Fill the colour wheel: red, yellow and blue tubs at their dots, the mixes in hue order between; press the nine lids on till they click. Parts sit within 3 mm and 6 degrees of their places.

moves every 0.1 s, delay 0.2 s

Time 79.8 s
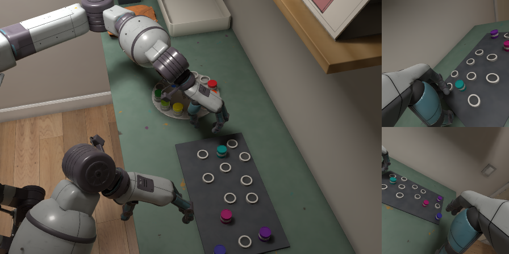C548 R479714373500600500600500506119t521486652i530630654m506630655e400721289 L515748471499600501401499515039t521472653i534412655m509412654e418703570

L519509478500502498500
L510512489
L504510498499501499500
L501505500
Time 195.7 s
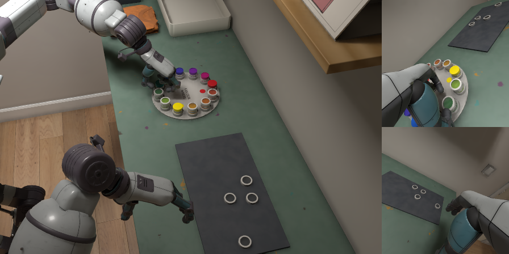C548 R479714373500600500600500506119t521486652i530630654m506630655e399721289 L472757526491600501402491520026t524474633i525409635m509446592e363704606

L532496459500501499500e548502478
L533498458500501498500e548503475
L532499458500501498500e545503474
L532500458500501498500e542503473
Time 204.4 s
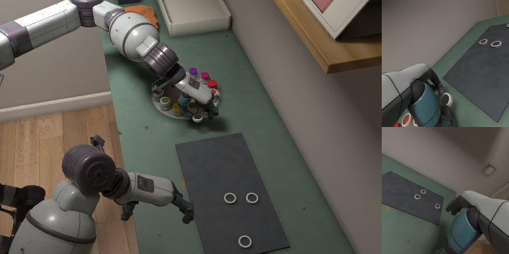C548 R480714373500600500600500506119t521486652i530630654m506630655e399722289 L505754490503600499401503515016t525468633i526418635m509445579e404706584

L476500535500498501500e465495523
L476499536500498501500e464496522
L475500536500498501500e464497520
L475501536500497501500e461497520
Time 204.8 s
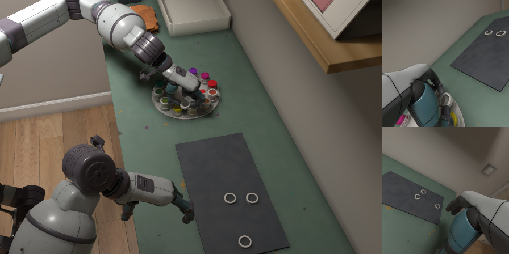C548 R480715373500600500600500506119t521486652i530630654m506630655e399721289 L494755505503600500401503511016t525468633i526418635m509445579e389705595

L476500536500497500500e460497518
L476501535500498500500e462496515
L475502535500498501500
L476502535500497501500
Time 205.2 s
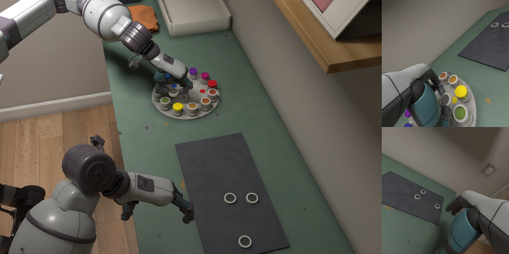C548 R480714373500600500600500506119t521486652i530630654m506630655e399721289 L484754521503600500400503507016t525468633i526418635m509445579e372704603

L478503532
L482505527500498501500
L489508517
L495510507
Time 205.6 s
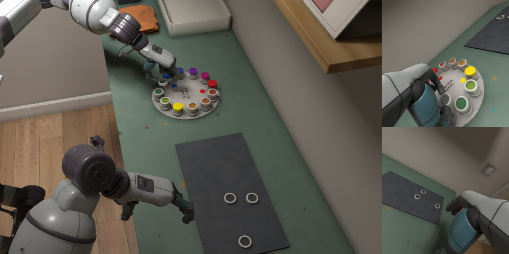C548 R479714373500600500600500506119t521486652i530630654m506630655e399721289 L473756535502600500400502504016t525468633i526418635m509445579e355703609

L499507501
L501503500
hold
hold
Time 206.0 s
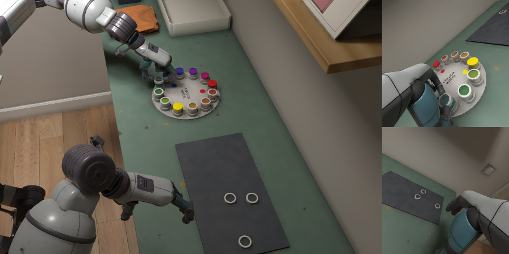C548 R479715373500600500600500506119t521486652i530630654m506630655e399721289 L470759540502600500400502503016t525468633i526418635m509445579e350703610

hold
L500502499
L501504499
L501505500
L500504500
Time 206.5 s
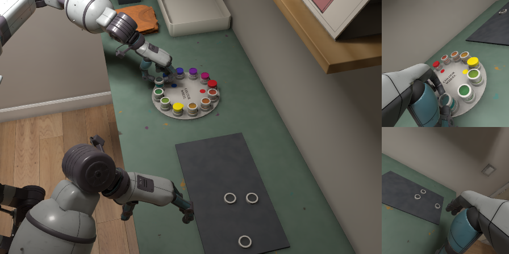C548 R479714373500600500600500506119t521486652i530630654m506630655e399721289 L470759540502600500400502503016t525468633i526418635m509445579e350703610

hold
L500501500
hold
hold
